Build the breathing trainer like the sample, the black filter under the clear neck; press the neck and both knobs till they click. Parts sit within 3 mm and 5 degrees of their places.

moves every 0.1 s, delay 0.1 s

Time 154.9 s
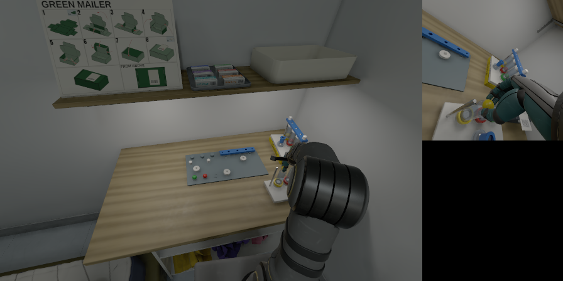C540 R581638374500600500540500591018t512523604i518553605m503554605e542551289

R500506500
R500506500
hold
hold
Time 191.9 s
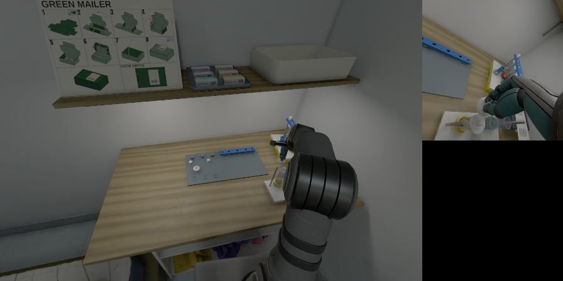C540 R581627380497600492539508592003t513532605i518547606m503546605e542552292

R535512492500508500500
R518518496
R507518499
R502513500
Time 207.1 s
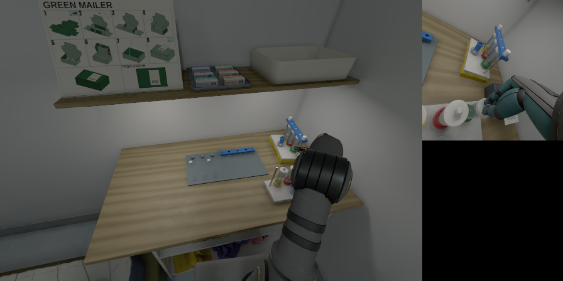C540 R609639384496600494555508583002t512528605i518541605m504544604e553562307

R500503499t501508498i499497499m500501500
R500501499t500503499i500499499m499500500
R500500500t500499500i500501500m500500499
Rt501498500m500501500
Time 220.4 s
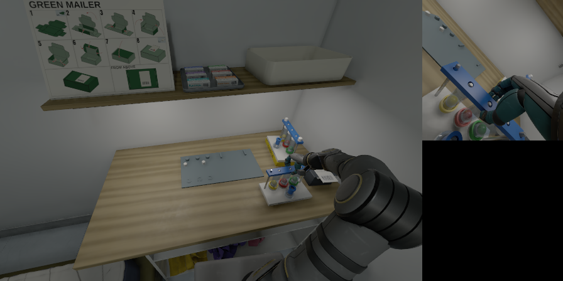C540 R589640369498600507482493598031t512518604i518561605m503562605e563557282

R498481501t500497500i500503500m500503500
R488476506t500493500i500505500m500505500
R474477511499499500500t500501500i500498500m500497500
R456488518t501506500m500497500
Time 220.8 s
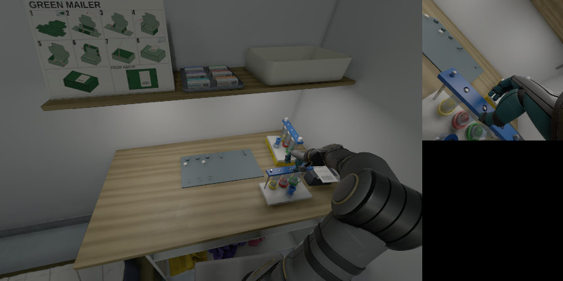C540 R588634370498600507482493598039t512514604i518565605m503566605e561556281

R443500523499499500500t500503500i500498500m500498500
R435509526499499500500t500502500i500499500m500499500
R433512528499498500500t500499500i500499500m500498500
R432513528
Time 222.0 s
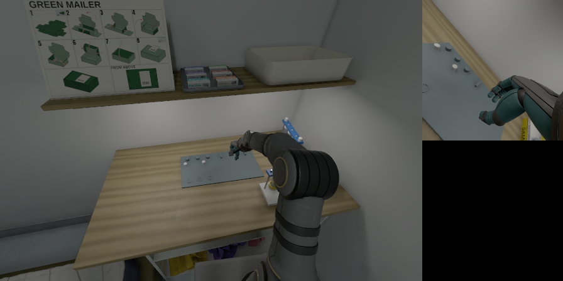C540 R524643396499600502476497597031t513518604i518561605m503561605e540560301

R432514527499498499500
R432515527
R434518526499499499500
R442527523499499500500
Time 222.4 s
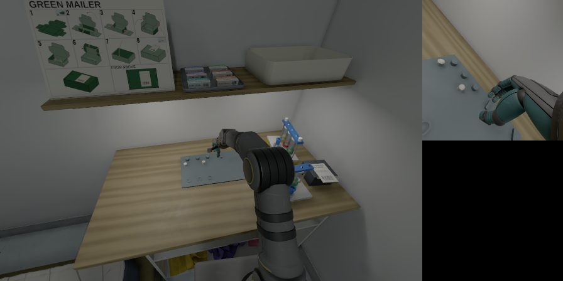C540 R505647404500600501475499597031t513518604i518561605m503561605e531566308

R454536518
R470539512500499500500
R484536506
R494527502
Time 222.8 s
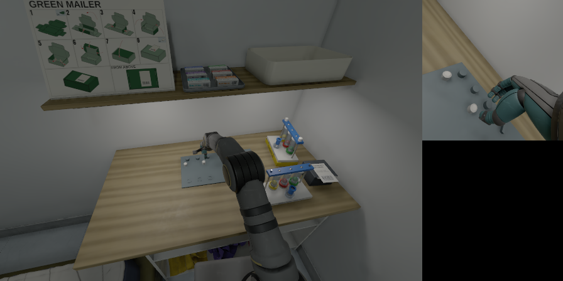C540 R494657411500600500472500596031t513518604i518561605m503561605e525577318

R498519501
R501512500
R501507500
R501504500
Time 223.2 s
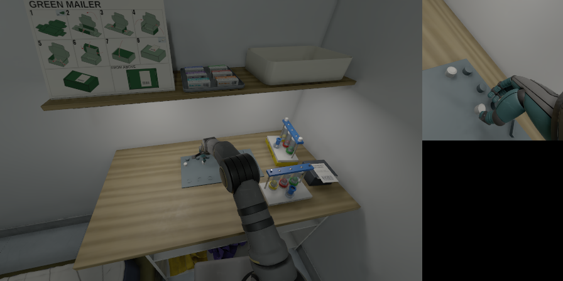C540 R492663411500600500472500596031t513518604i518561605m503561605e523581320

R501503500
hold
hold
hold
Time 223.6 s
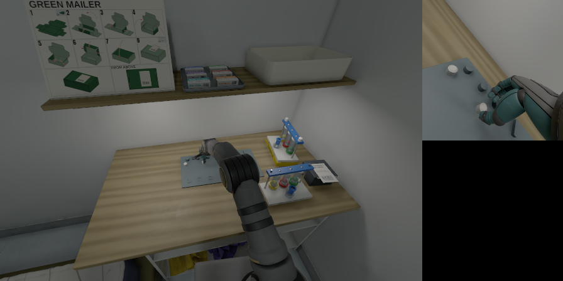C540 R493664411500600500472500596031t513518604i518561605m503561605e523582320

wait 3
R501499500
hold
hold
R501505499
R502510499t500503500i500498500m500497500
R502513499t500505500i500495500m500495500
R501512499m500495500
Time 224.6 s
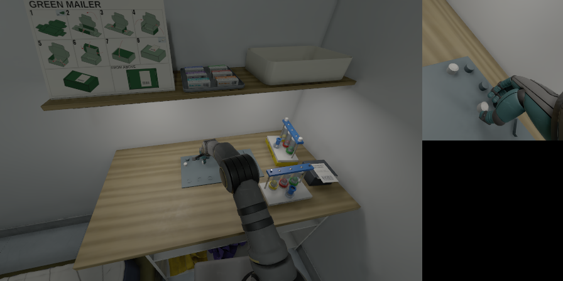C540 R493667411500600500472500596026t513520605i518559605m503558605e523582321

R501508499t500505500i500495500m500495500
R500505499t500504500i500495500m500495500
Rt500504500i500495500m500495500
Rt500504500i500495500m500495500
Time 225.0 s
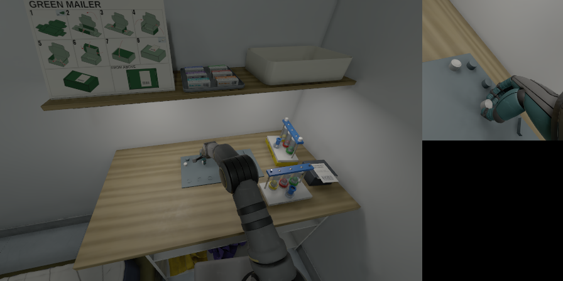C540 R493669411500600500472500596016t513525605i518553605m503552605e523583321

Rt500499500i499500500m500495500
Rt500499500
Rt500507498i500495499m500499499
Rt501513496i500492497m501499498
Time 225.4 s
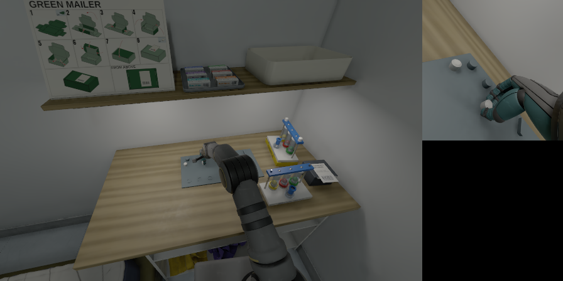C540 R490670409500600500473500596015t513524605i517553605m503549606e519585319

R504496499t500509498i500495499m501500499
R509488496499501501500t501509498i499495498m500498499
R519480490499503501500t501510498i499493498m500497499
R532475482500506500500t501510497m500496498
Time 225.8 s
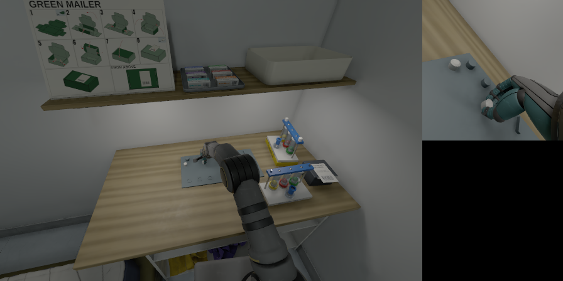C540 R495666410500600500473500596012t513526604i518552605m503550605e525581320

R544473475500508500500t501511497i500492498
R552471471500509500500
R556470469500510500500t502512496i500491497
R557470468499511500500t502514495i499490496m500496498
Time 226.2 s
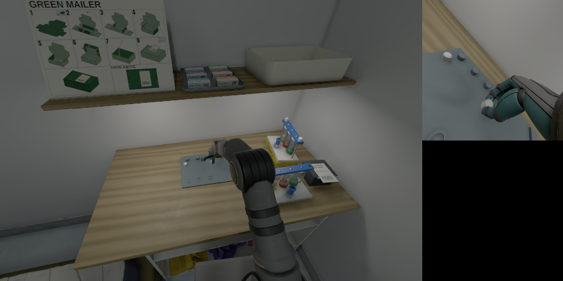C540 R508659403500600500480500598012t513527604i518551606m503549605e529571315

R558470467499512500500
R558470467499512500500
R558470467499513499500
R557470467500513499500m501496499
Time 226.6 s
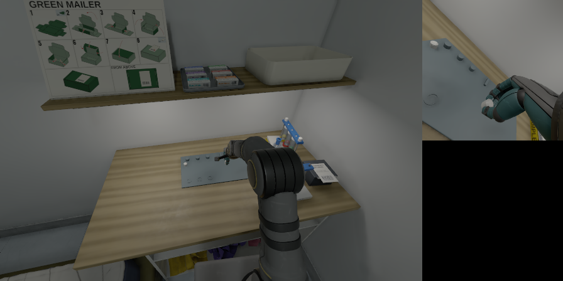C540 R525649389499600500497500600011t513527604i518551605m503549604e532559298

R557470467499513499500
R558470468500512500500
R558470468499512500500
R557470468500511500500
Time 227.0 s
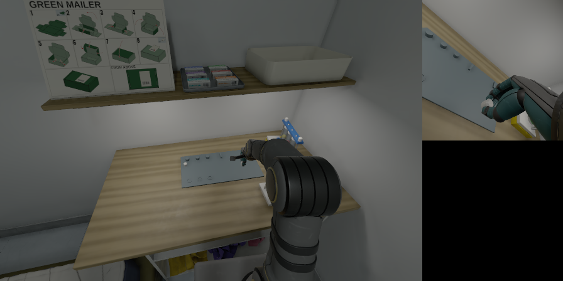C540 R541641380500600501509499600011t513527604i518551605m504549605e535554289

R556471469499511500500
R553472470500510500500
R547476474499508500500
R537480479500506500500
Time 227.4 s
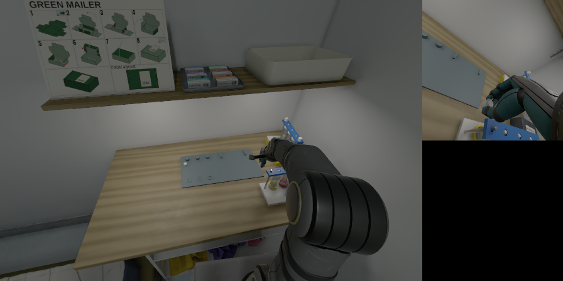C540 R560631369500600501522499598011t513527604i518551605m504549605e539550275

R526488486
R515497493
R507504497499501499500
R502507500
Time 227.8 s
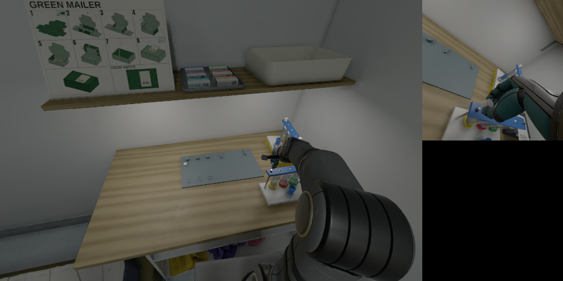C540 R567628365500600501524499597011t513527604i518551605m504549605e539549272

R500506500
R500505501
hold
hold
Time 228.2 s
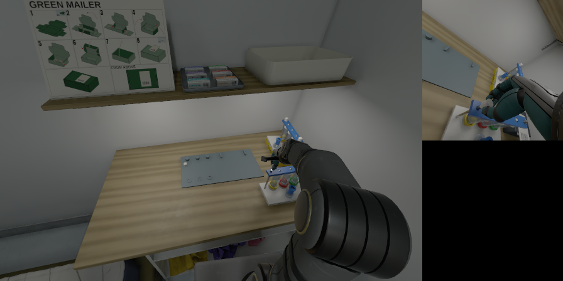C540 R567630365501600500525500597011t513527604i518551605m504549605e539549273

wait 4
R500501501
hold
hold
hold
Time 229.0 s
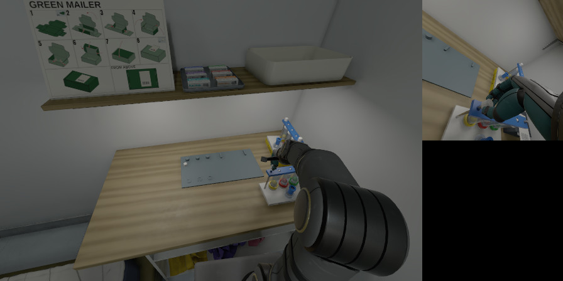C540 R567630365501600500525500597011t513527604i518551605m504549605e540549273

hold
R500502500
R500504500
R499506501
R500507501
R500507501
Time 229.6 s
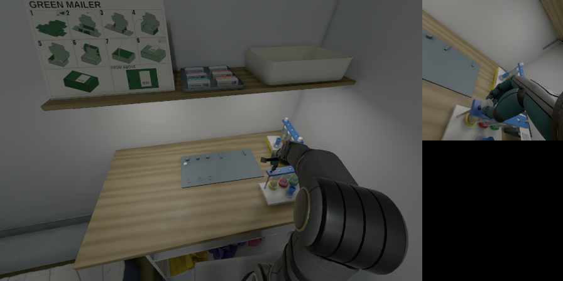C540 R567631365501600500525500597011t513527604i518551605m504549605e540549273

R500508501
R500508500
R500508500
hold
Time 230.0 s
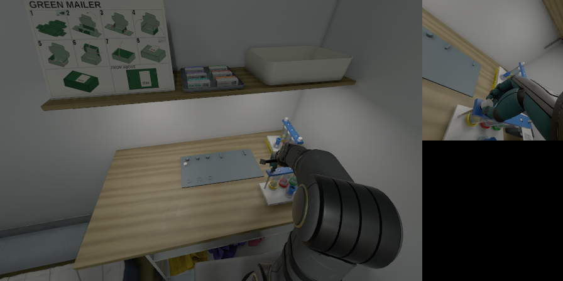C540 R567634365500600500525500597011t513527604i518551605m504549605e540550275

hold
hold
hold
R501501501t502510497i499492497m500497498
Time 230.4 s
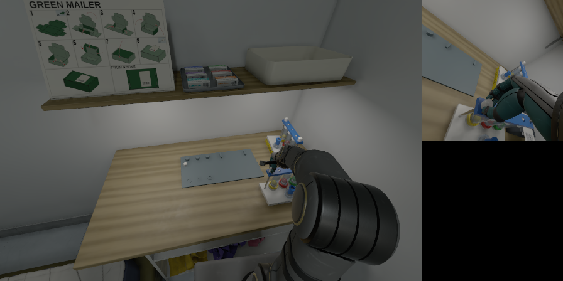C540 R567635365501600500525500597011t513527604i518551605m504549605e540550275

Rt501503499i500497499m500499499
Rt500499500i500501500m500501500
Rt499499500i500501500m500502500
Rt499499500i500502500m500502500
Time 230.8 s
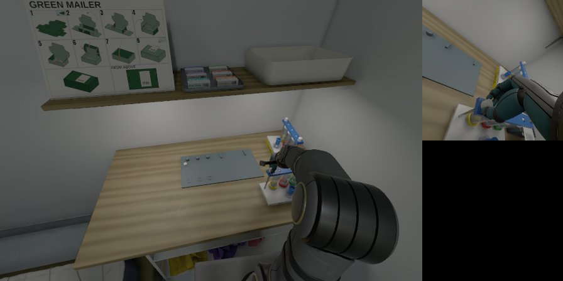C540 R567635365501600500525500597014t513525604i518553605m504550605e540550276

Rt500498500i500502500m500503500
Rt500495500i500506500m500507501
R500499500t500495500i500505500
R500495500t500497500i500503500m500505500
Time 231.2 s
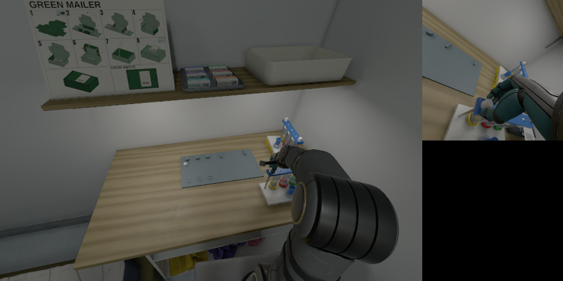C540 R567635365501600500525500597024t513521604i518558605m503556605e540550276

R500491500t500504500i500497500m500496500
R499487500t500506500i500495500
R499486499i500495500m500495500
R499489500t500504500i500495500m500494500
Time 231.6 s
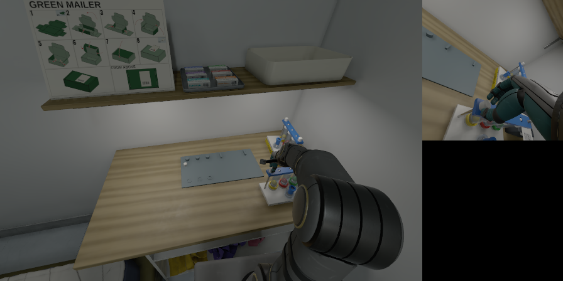C540 R566633365500600500525500597018t513524604i518555605m503554605e540549274

R499493500t500504500i500495500m500495500
Rt500504500i500495500m500494500
Rt500504500i500495500m500494500
Rt499504500i500495500m500494500
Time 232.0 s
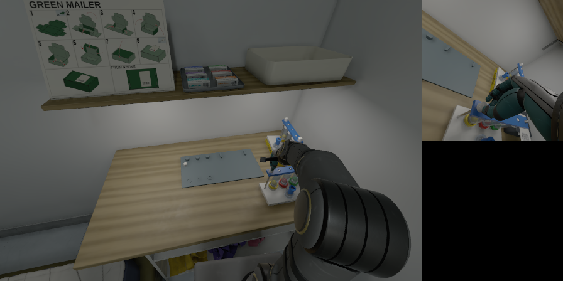C540 R566630365501600500525500597006t513529604i518548605m503546606e539549273

Rt499504500i500494500
Rt500504500i500495500
R501501500t500505500
Rt500502499m500499499
